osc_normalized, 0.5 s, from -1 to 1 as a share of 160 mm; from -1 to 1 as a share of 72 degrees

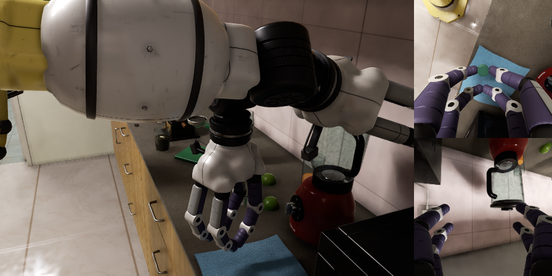R 1100 29 406, 57 72 -39, -79 62 0, 180, tips 30 -103 234, 29 102 235, -29 102 235, -29 -102 235. L 831 -32 120, 0 1 -100, 61 79 0, 25, tips 30 26 234, 29 -25 234, -29 -10 234, -29 10 233. Camera 890 -661 627, -15 91 -40, 99 17 1

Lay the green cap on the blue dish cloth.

[0.000, -0.001, 0.000, 0.000, 0.000, 0.000, -0.78, 0.000, 0.000, 0.000, 0.000, 0.000, 0.000, 0.000, 0.000, 0.000, 0.000, 0.000, 0.000, -0.001, -0.004, -0.465, -0.003, 0.001, -0.215, 0.90, 0.000, 0.000, 0.000, 0.000, 0.000, 0.000, 0.000, 0.000, 0.000, 0.000, 0.000, 0.000]
